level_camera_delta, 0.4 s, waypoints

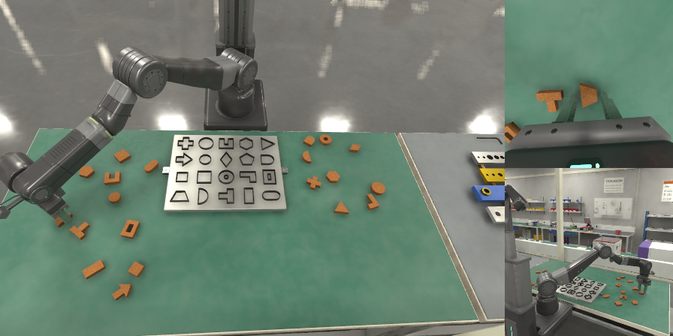R -508 830 407, 0 100 0, -84 0 53, 44. Base. Camera 853, 6 80 59, 100 -7 0

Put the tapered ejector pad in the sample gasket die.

R499500500500500500456
